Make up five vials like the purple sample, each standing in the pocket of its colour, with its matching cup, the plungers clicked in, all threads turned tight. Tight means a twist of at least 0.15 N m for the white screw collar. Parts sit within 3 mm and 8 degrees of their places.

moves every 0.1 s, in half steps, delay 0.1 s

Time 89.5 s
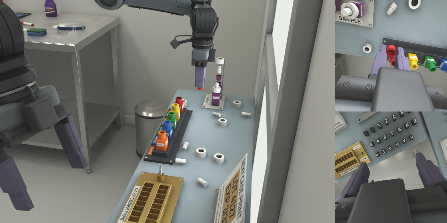C527 R461581350530594483450500413094e374548413 L527617525501600501476501403020e455542543

L430522491e457466552
L462524496e477478531
L485522499
L498512499
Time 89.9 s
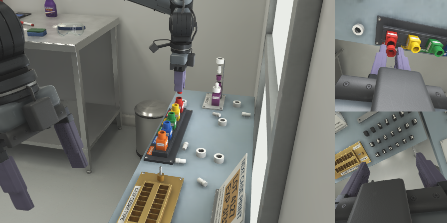C527 R461581350530594483450500413094e374549413 L512621523500600500476500403020e445535554

L500504500
hold
hold
L500506500
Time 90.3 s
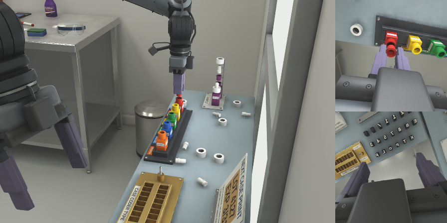C527 R461581350530594483450500413094e374549413 L511622523500600500476500403020e445535554

L500512500
L500512500500504500500
L500510500500508500500
L500508500502520501500
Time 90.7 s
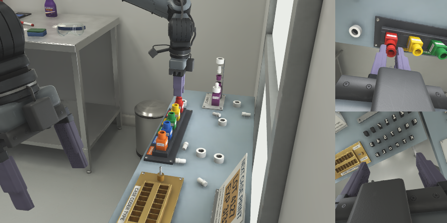C527 R461581350530594483450500413094e374549413 L511625523500600500474500403020e445535554

L500506500500532500500
L498508499500538500500
L497506501500538500500
L500506500500538500500
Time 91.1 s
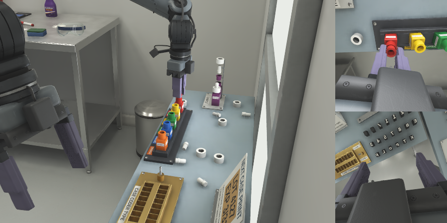C527 R461581350530594483450500413094e374548413 L512626523500600500449500414020e448532558

L498506499500538500500
L498506499500534500500
L498506499500528500510
L498506499500516500509
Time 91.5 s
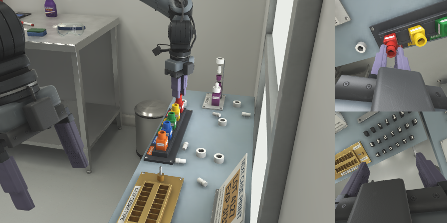C527 R461581350530594483450500413094e374548413 L512626523500600500431500428020e451530561

hold
hold
hold
hold
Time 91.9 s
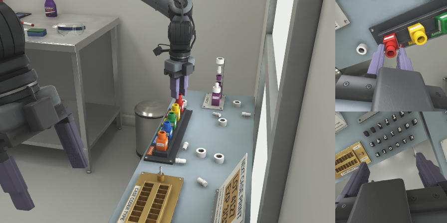C527 R461581350530594483450500413094e374549413 L511627523500600501428500431029e452529562

L503496499
L503486499
L501478498
L500484500
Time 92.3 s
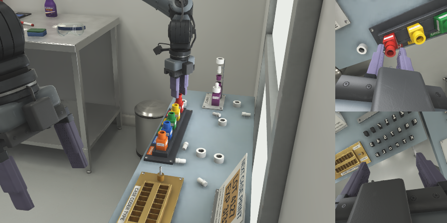C527 R461581350530594483450500413094e374549413 L512625523500600500428500431029e452529562

hold
hold
L500500500500500500484
hold
hold
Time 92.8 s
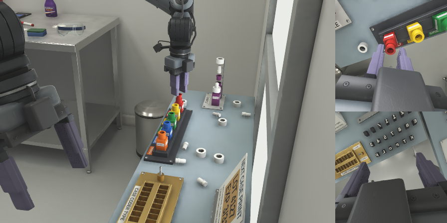C527 R461581350530594483450500413094e374549413 L512623523500600500428500431029e452529563

hold
hold
L500506500
L500514500
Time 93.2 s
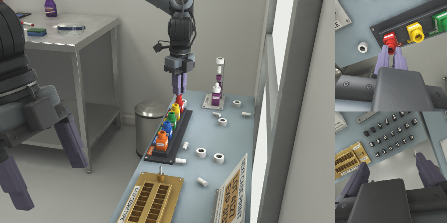C527 R461581350530594483450500413094e374549413 L512624523500600500428500431013e452529563

L498518499
L497522501
L496530500
L496534500
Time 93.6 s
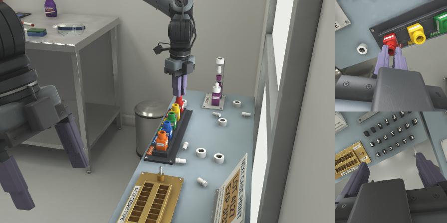C527 R461581350530594483450500413094e374548413 L512626523500600500427500431013e452529562

L496534500
L496530500
hold
R498500499 L499500497
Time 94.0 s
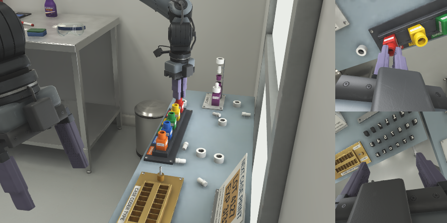C527 R461581350530594483450500413094e374548413 L512628523500600500427501431013e452530562

hold
L500502500
hold
hold
L499494497500500500511
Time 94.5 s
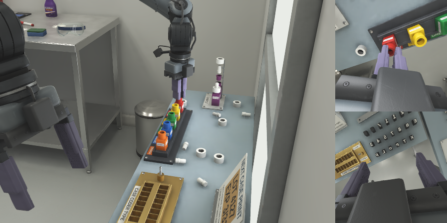C527 R461581350530594483450500413094e374549413 L512628523500600500428500431013e452530562

L500486491500498500500
L502480465500492500500
L501480437500486500500
L501486412500478500500
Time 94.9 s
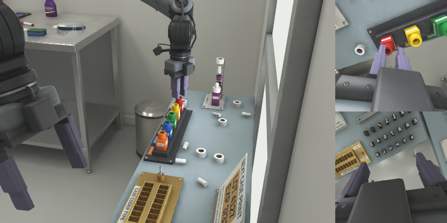C527 R461581350530594483450500413094e374548413 L512624518500600500431500428024e453533558

L502494402500470500500
L503498395500466500500
L504500398500464500500
L502504397500462500500
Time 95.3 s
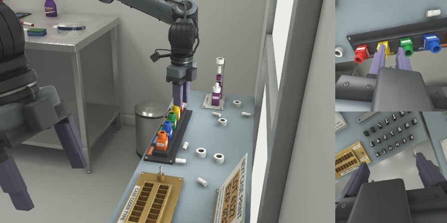C527 R461581350530594483450500413094e374548413 L512623499500600500446500416024e454541546

L502508397500460500500
L502512397500462500500
L503516400500464500500
L503524404500466500500
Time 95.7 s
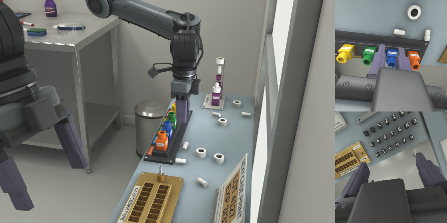C527 R461581350530594483450500413094e374548413 L513625476500600500473500404024e454548528

L502534409498470499500
L500542430498476499500
L500548457500484500500
L500544482500492500500
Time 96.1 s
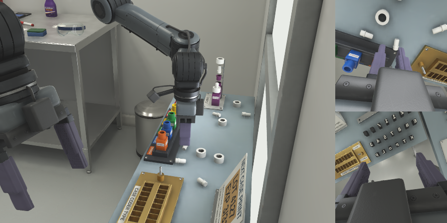C527 R461581350530594483450500413094e374548413 L513633455500600500498500400024e462549517

L502534496498496499500
L501520503
hold
hold
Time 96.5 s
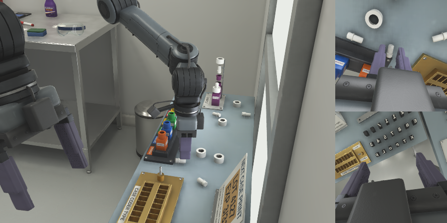C527 R461581350530594483450500413094e374548413 L513639454500600500501500400024e464549517

hold
L500506500
L500516500
L500522500
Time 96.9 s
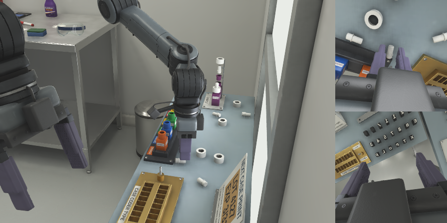C527 R461581350530594483450500413094e374548413 L513641454500600500500500400024e465549517

L500526500
L500520500
L500512500
hold
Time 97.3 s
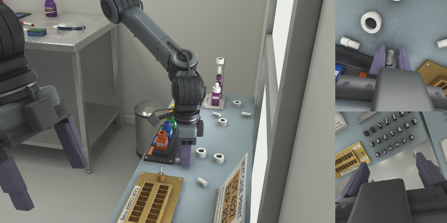C527 R461581350530594483450500413094e374548413 L514645454500600500500500400024e467549516

hold
L500500500501500498476
hold
hold
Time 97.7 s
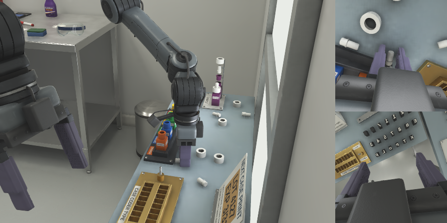C527 R461581350530594483450500413094e374548413 L513646454501600500500500400024e467549516

hold
hold
hold
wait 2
L500486500497502496500
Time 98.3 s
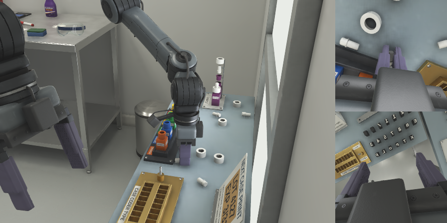C527 R461581350530594483450500413094e374548413 L513646454501600500500500400011e467549517

L502470501495504488500
L501458503489508474500
L499450502480512460500
L495452502477516454500
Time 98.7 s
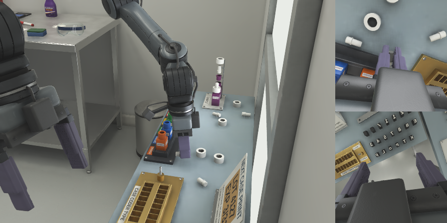C527 R461581350530594483450500413094e374548413 L514637454519598491494492401011e466545532

L493456501478516452500
L495458502478514450500
L495462506480514451500
L494464508482512448500
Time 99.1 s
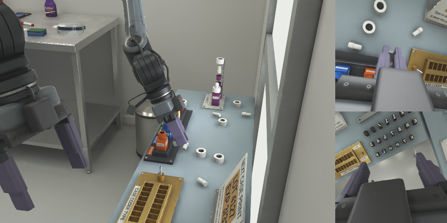C527 R461581350530594483450500413094e374548413 L512628454547585474479482404011e472538544

L492464507484512444500
L489464508485510442500
L487464511485508442500
L484468514485508442500
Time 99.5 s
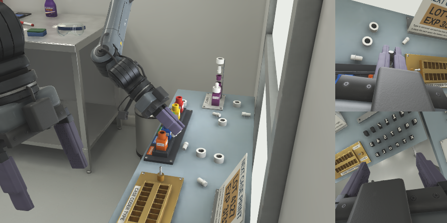C527 R461581350530594483450500413094e374548413 L509619457575551459462484409011e466540545

L478470516486506441500
L472476519486504441500e421532448
L466484523485502442500e398532431
L468498522488500453500e403528413
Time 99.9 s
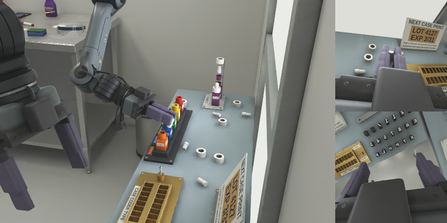C527 R461581350530594483450500413094e374548413 L504614461587515452453492412011e455544538

L478508516493500465500e427522401
L487512511496500473500e443518380
L492518507498500483500e462510379
L490526502e483502399
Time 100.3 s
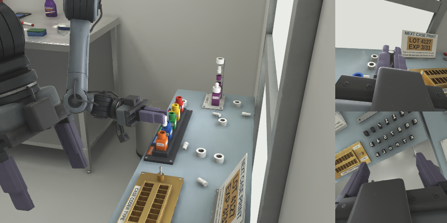C527 R461581350530594483450500413094e374548413 L500616464587490452452500412011e438550516

L490520502e496500439
R502500501 L495508502
hold
L504500502500500500500
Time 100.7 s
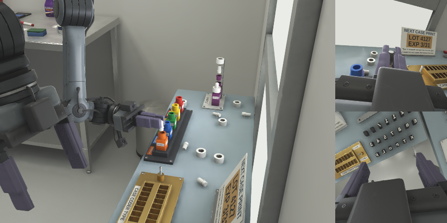C527 R461581350530594483450500413094e374548413 L498619464587489452452500412011e436550502

hold
L502502501
L502504501
L503508499e496498503
